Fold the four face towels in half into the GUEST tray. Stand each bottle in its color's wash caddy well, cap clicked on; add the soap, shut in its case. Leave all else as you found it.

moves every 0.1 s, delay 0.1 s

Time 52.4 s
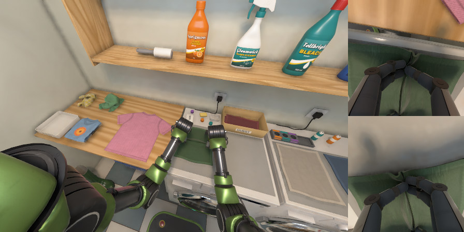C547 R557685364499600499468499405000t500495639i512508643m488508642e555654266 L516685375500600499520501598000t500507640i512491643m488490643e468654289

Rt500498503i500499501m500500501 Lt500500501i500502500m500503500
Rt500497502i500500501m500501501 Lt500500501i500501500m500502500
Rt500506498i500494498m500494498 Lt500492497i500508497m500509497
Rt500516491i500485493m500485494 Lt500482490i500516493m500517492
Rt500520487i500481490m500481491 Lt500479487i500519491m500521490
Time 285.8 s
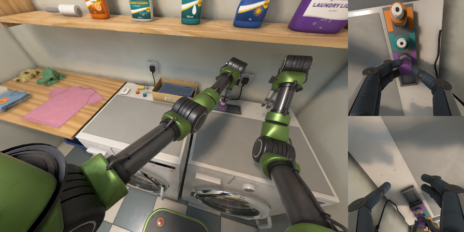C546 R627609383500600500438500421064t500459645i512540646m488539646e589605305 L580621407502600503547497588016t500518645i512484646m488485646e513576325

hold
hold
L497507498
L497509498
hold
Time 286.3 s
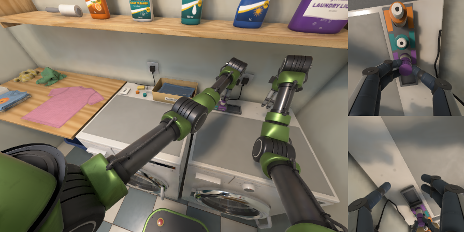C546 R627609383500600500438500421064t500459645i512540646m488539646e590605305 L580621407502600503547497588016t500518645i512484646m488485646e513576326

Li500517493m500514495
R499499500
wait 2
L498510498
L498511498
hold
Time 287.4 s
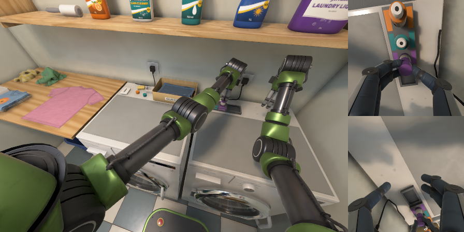C546 R627609383500600500438500421064t500459645i512540646m488539646e590605306 L580621407502600503547496588016t500518644i512484645m488485646e513576326

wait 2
L497513498
L497511498
L497509498
L498507498
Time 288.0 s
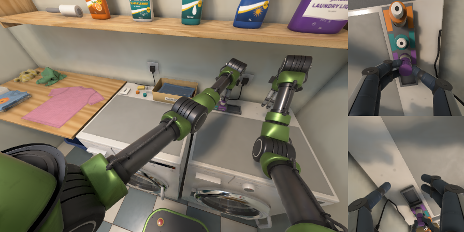C546 R627609383500600500438500421064t500459645i512540646m488539646e590605306 L580621407502600503547496588016t500518644i512484645m488485645e513576326

L498505498
L498502498
L497500497
L497498497
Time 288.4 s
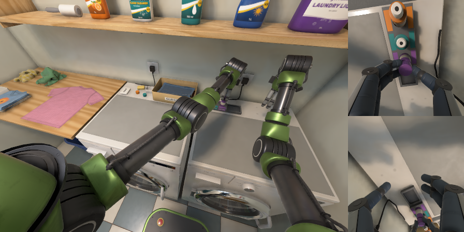C546 R627609383500600500438500421064t500459645i512540646m488539646e590605305 L580621407502600503547497588016t500518644i512484645m488485646e513576326

L497496498
L498495498
L498494498
L498494498
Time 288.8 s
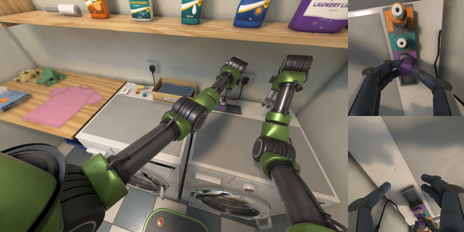C546 R627609383500600500438500421064t500459645i512540646m488539646e589605305 L580620406501600502547497588016t500518644i512484646m488485646e513576325

hold
hold
hold
hold
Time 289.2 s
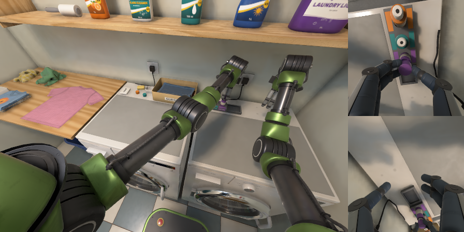C546 R627609383500600500438500421064t500459645i512540646m488539646e589605305 L580619406501600502547497588016t500518644i512484646m488485646e513575325

hold
L497498497
L497496497
L497495497
L498493498
L498493498
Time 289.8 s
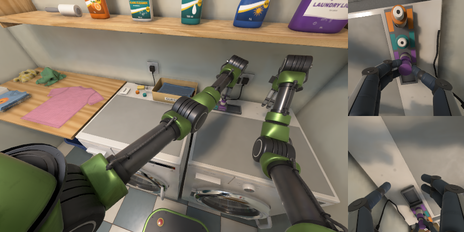C546 R627609383500600500438500421064t500459645i512540646m488539646e589605305 L580618406501600502547497588016t500518644i512484646m488485646e513575325

L498494498
L497496498
hold
L497499498
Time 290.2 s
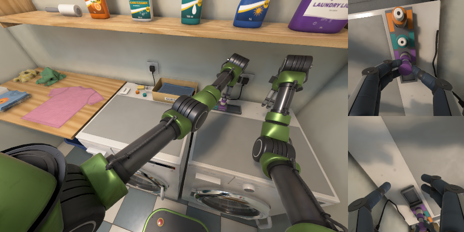C546 R627609383500600500438500421064t500459645i512540646m488539646e589605305 L580616406501600502547497588016t500518644i512484646m488485646e513574325

hold
L497502497
L497502498
L498504498
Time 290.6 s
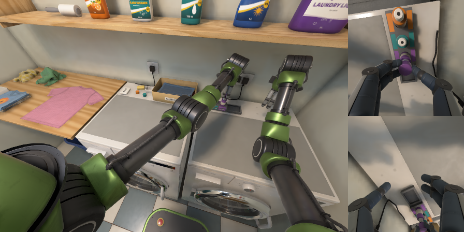C546 R627609383500600500438500421064t500459645i512540646m488539646e589605305 L580617406501600502547497588016t500518644i512484646m488485646e513575325

L498504498
L498506498
L497507498
L497506498
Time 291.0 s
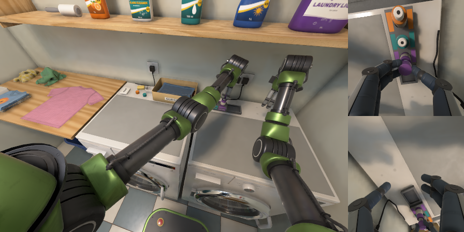C546 R627609383500600500438500421064t500459645i512540646m488539646e589605305 L580618406501600502547497588016t500518644i512484646m488485646e513576325

L497505498t500485495i500513496m500513496
Lt500495499i500505499m500504499
Lt500501500i500499500m500499500
Lt500502500i500498500m500498500
